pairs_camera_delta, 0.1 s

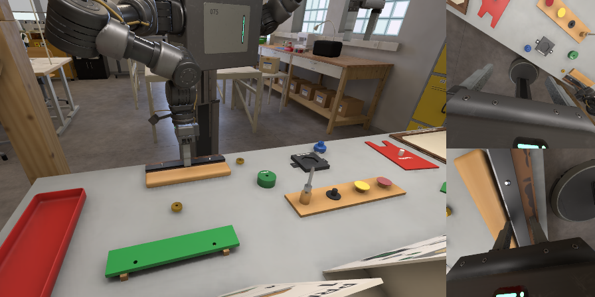R -117 35 720, 2 94 35, -29 -33 90, 37. L 407 -338 686, -3 87 49, -81 26 -52, 110. Camera 414, 3 -87 -49

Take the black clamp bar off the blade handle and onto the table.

R: position x=+1 y=+2 z=+0 grip=-19 | L: position x=+0 y=+1 z=-1 rotation rx=+0.1 ry=-0.1 rz=+0.0
